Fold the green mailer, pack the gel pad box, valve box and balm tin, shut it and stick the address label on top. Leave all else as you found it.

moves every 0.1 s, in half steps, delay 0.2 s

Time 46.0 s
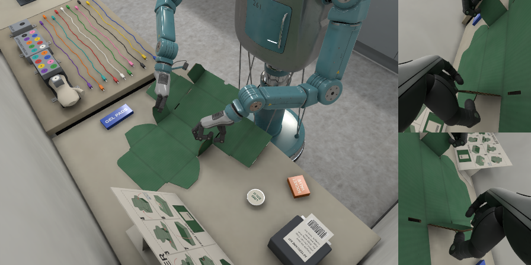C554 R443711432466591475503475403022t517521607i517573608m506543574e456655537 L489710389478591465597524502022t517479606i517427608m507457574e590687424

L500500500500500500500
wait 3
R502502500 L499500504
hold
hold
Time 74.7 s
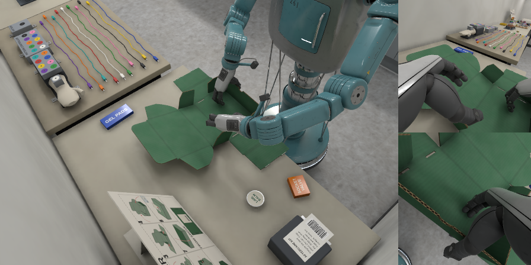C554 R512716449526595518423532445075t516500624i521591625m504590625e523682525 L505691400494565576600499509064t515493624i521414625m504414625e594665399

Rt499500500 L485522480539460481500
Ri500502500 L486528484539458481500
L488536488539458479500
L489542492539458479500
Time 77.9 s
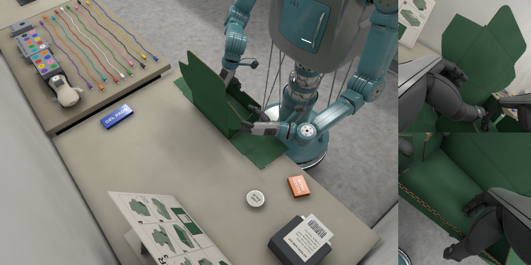C554 R512716449526595518423532445077t515499624i521591625m504591625e523682525 L522703414440508579579516559061t520491625i521414625m502414625e628691428

R501514504505500497500 Lt489503499m498500500
R503490507499500504500e491498509
R509454509492500513500e486496516 L500518502t488504499
R505418511490500517500t500499500i500502500m500504500 Lt488504498m499501499
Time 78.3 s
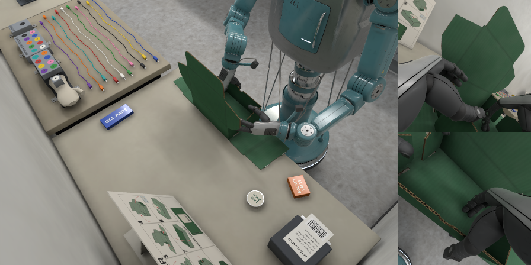C554 R512716450526595518423531445077t515499624i522592625m504591625e523682525 L522702414440508579579516559063t519491625i521414625m502413625e628691428

R500402516492498513500 Lt487504498
R490412525490492511500 Lm499502500
R481432536488484512500 Lt487505498m499502500
R471458546482474516500 Lt486505498m499502500
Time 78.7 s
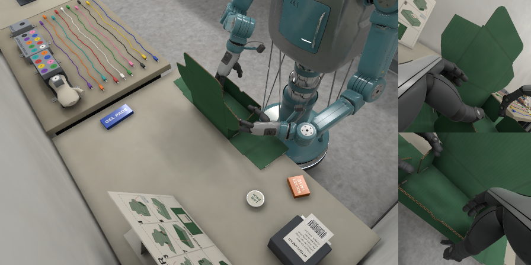C554 R513699452515598510421518442080t515499624i521594625m504594625e520680527 L522702414440508579579516559063t518491624i521414625m503413625e628691428

R464484555477462517500 Lt486505498m500502500
R459498561475456517500 Lt485505498
R457500560475454517500 Lt485505498m500502501
R457502560473456518500 Lt485505498m499503501
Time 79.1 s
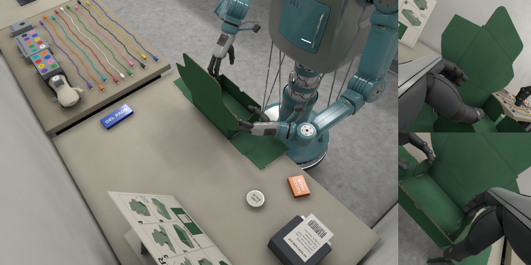C554 R506692462503600498435500424081t515499624i521594625m504594625e514679542 L522702413440508579579515559063t518492624i521414625m504413625e628691427

R459506563471458518500 Lt484506498
R460512565469456516500e502410652
R460518565468456512500e493382632
R466518554473464506500e485390589
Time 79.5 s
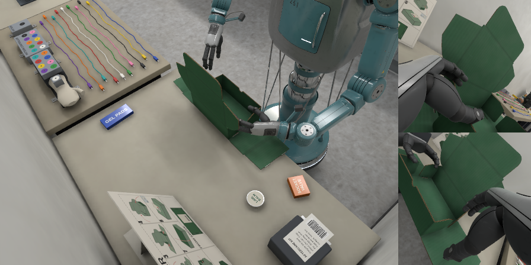C554 R497692475494597477464477410081t515499624i522594625m504595625e513671574 L522702413440508579580515559064t516492624i521414625m504413626e628691427

R473512536479478503500 Lt485505497m499503499
R484510524486482500500
R485510522490484501500
R478514525492488501500 Lm498501500
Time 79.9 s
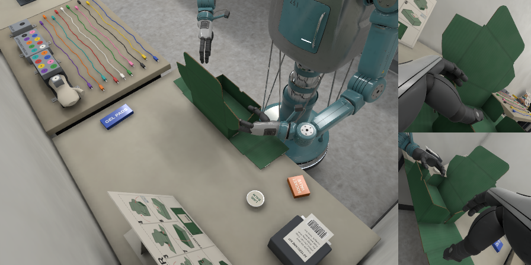C554 R491695485497591459486459410081t515499624i521594625m504595625e511650594 L521702413440508579579515559063t515493624i521414625m504414625e628691427

R480514525490488501500e509500509
R480516529486480502500e525530508
R472518540477472503500e542562502
R469518548473470502500 Lm498501500
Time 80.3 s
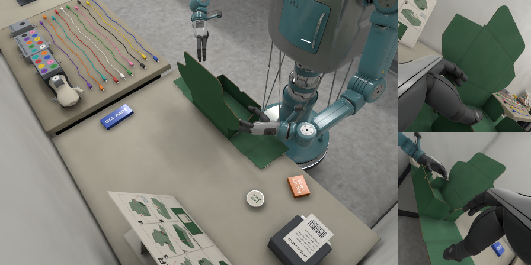C554 R487698490501588453496453412081t515499624i522594625m504595625e510644597 L521702413440508579580515559063t515492624i521414625m504415625e628691427

R481512532482480501500 Lm498500500
R495504509
R500502498 Lt487506498
hold
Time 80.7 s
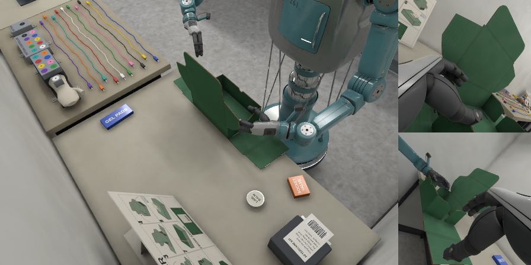C554 R483701498508581441510441420081t515499624i522594625m504595625e517655596 L521702413440508579580515559063t515492624i521414625m504414625e628691427

Lt497500500i500502500m500502500
Lt500494500i500505500m500503500
Lt499493500i500506500m500504500
Li500503500m499503500
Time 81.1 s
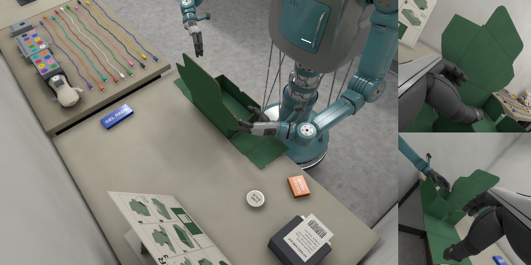C554 R483701497508581442511441420081t515499624i521594625m504595625e516655596 L522703413440509579580515559062t518491625i521415625m505413625e628691427

R500500498 Lt496500500i500499500m499502500
Lt495503500m499501500
Lt495505500i500497500
Rt500501500i500499500m500499500 Lm498500500
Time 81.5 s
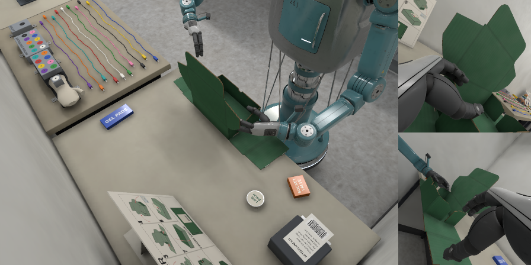C554 R483701497508581442511441420081t515499624i521594625m504595625e516655596 L522703414440508579579515559054t520485625i521418625m506414625e628691428

R496522516492502501500t500506500i500493500m500494500 Lt495505499i500498500
R490556541482502499500t500512500i500488500m500488500e545562484
R486582557474502496500t500502500i500499500m500499500e554584465 Li500499500
R483590560470502496500t501510500i499494500m500497500e544584446 Lt494504500
R484586554472504496500t500502500i500497500m500497500e524572435 Li500499500
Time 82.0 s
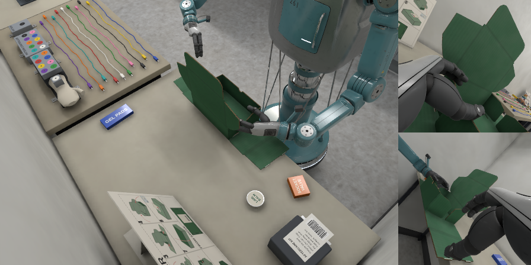C554 R482706501508577437510436424069t515504624i521587625m504589625e521661594 L522703414440508579579515559058t521488624i521415625m505413625e628691428

R487578547476502497500t500504500i500495500
R489570533480502499500t500503500i500497500m500498500
R489562506488502500500t501515498i500491499m500496499
R493550481496500499500t500499500i500499500m500499500
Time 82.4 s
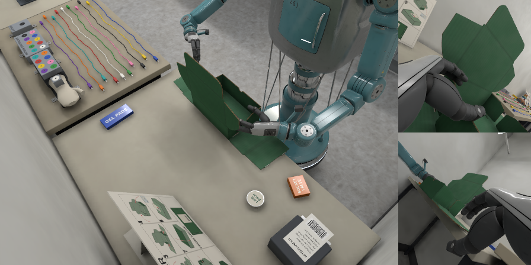C554 R479723512509562422507422438059t515510625i521583625m504584625e526676582 L522703414440508579579515559061t521489625i521415625m505413625e628691428

R499534464t500497500i500503500m500499500
R506520456
R514508456
R516492462t500499500
